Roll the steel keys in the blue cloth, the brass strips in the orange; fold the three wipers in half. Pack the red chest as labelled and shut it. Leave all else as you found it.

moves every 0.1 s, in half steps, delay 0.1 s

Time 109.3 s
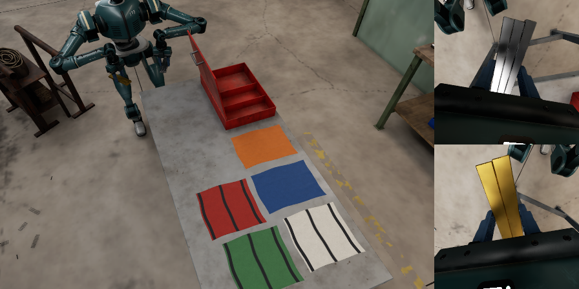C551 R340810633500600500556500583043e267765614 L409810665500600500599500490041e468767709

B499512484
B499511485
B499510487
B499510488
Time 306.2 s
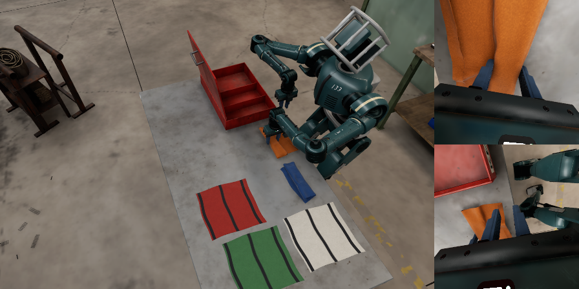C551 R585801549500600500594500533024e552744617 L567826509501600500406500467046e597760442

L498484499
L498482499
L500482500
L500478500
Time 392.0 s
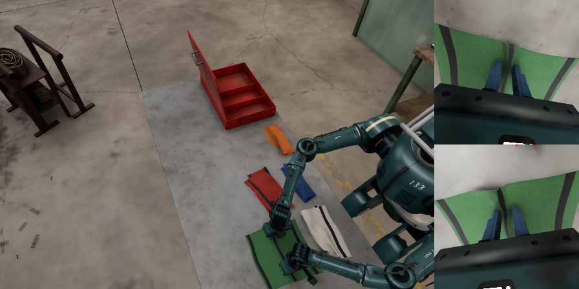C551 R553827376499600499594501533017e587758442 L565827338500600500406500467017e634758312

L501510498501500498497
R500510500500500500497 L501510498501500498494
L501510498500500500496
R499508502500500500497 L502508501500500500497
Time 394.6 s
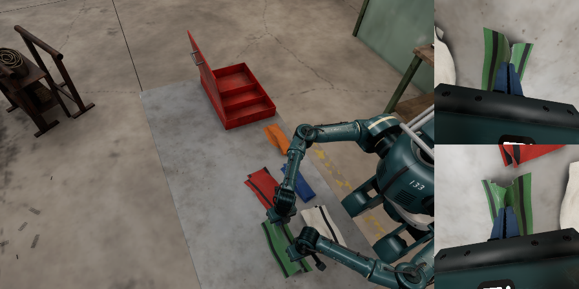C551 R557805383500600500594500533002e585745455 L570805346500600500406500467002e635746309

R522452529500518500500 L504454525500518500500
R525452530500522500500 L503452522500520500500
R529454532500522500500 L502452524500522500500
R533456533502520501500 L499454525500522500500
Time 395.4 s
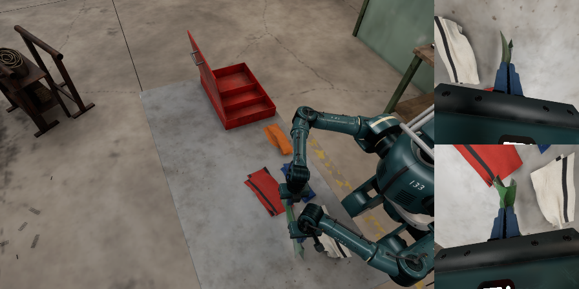C551 R569786397500600500600500502002e586736472 L570786357500600500400500498002e632737316

R539478529501532498500e510480531 L491476531500532500500
R538480524501532498500 L494480530500532500500
R536482519501532498500 L494484530500532500500
R533486514500532500500 L492486529500532500500
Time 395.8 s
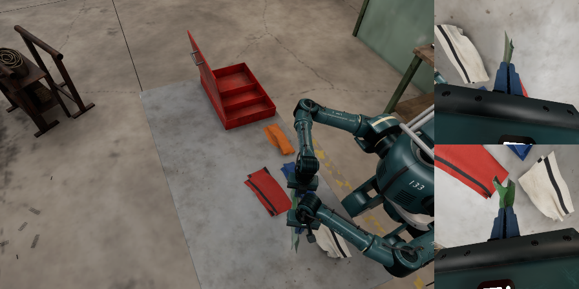C551 R578780403500600500597500475002e589732478 L568781365500600500403500525002e629735322

R534488512500532500500 L489488530500532500500
R532490511500532500500 L490490528499530502500
R530492511501532498500 L490490528499530502500
R527492508501532498500 L490492528502532501500
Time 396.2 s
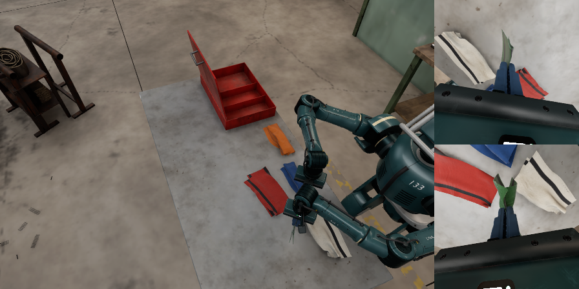C551 R586778406500600500588500452002e590731481 L566778371500600500412500547002e627735329

R525492507500530500500 L490494528500532500500e493492531
R526494505500530500500 L490496528500532500500e492492533
R525496502500532500500 L492494529500532500500
R522498497500532500500 L492498529500532500500
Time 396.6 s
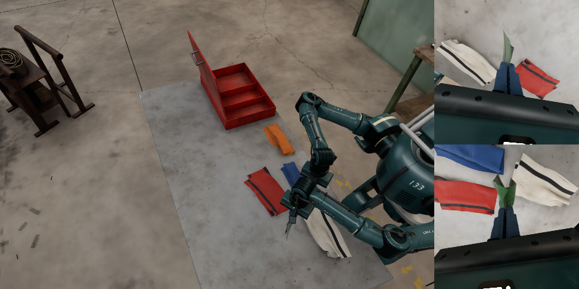C551 R591777407500600500574500432002e591729482 L564777377500600500426500568002e625734336

R521498495500530500500 L491498526500530500500
R514498496501518498500 L495500515500518500500
L499500504
L500500500
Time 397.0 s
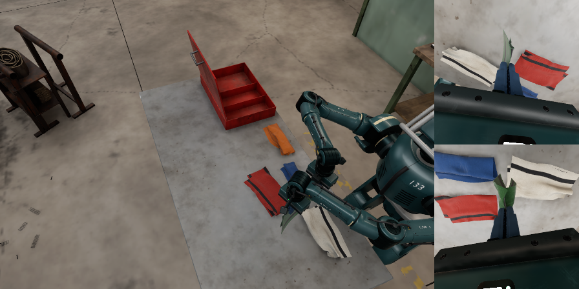C551 R594776406500600500563500423002e591728481 L563777381500600500437500578002e624734341

hold
hold
hold
hold
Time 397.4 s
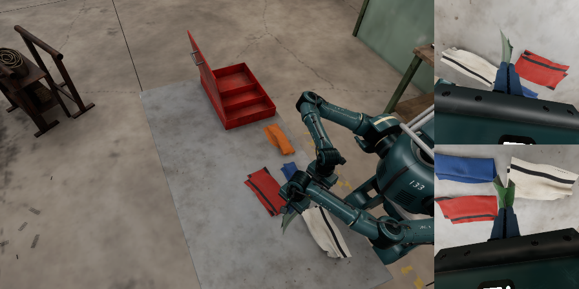C551 R594777406501600500563500423002e591728482 L563777381500600500437500577002e624734341

hold
hold
hold
hold
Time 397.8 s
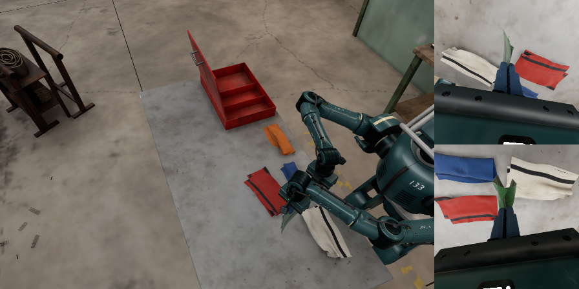C551 R594777406501600500563500423002e591728482 L563777381500600500437500577002e624734341

hold
hold
hold
hold
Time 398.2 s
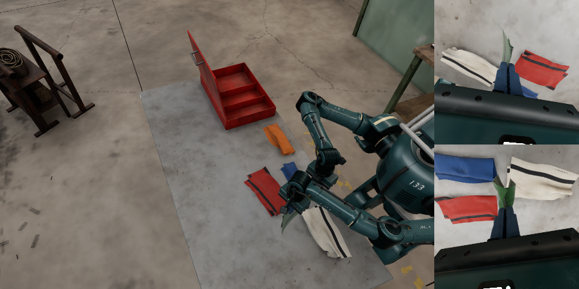C551 R594777406501600500564500423002e591728482 L563777381500600500437500577002e624734341

hold
hold
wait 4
B500498498
B501493495
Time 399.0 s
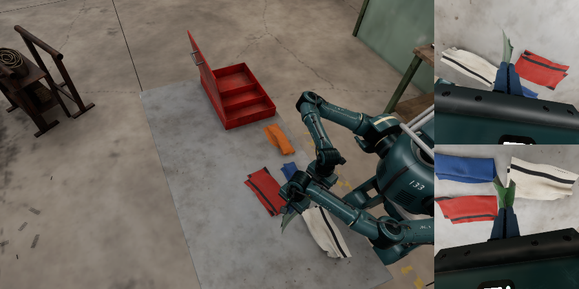C551 R594776407501600500563500423002e591728482 L563777381500600500437500577002e624734341

B501488491
B502484487
B502480483
B502476480
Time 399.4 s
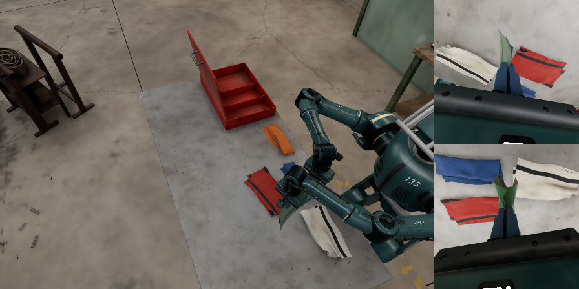C551 R591776416501600500560500420002e591728492 L559777392500600500440500580002e619734350

B502472478
B503469476
B503467474
B503465472
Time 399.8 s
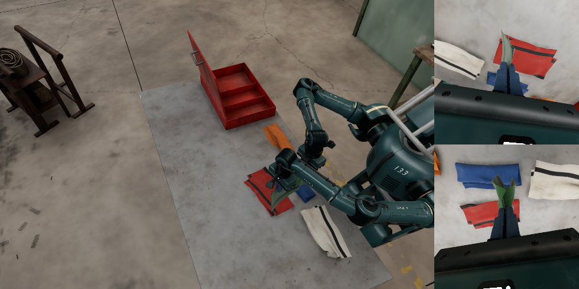C551 R587777436501600500554500416002e592728512 L553777415500600500446500584002e609734368

B503464471
B503463471
B503464471
B503464471
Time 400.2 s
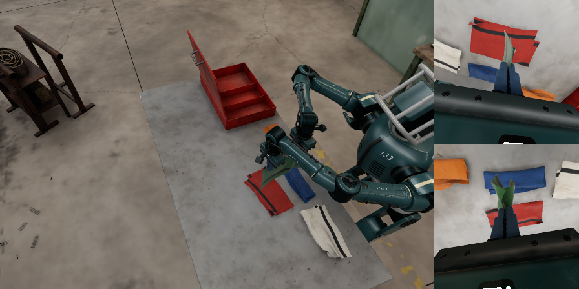C551 R583777458501600500548500412002e595728535 L548777439500600500453500588002e600734390

B503465472
B503467474
B502470476
B502473478
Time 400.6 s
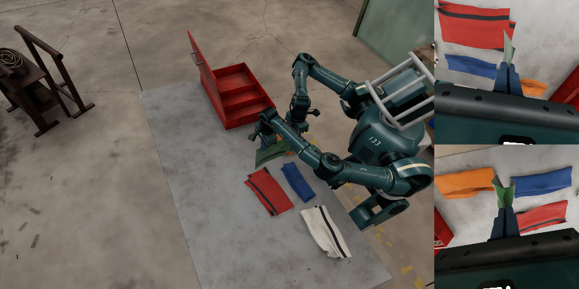C551 R582777483501600500539500408002e600728556 L545777468500600500461501592002e593734412

B502477481
B502480484
B502484487
B501489491
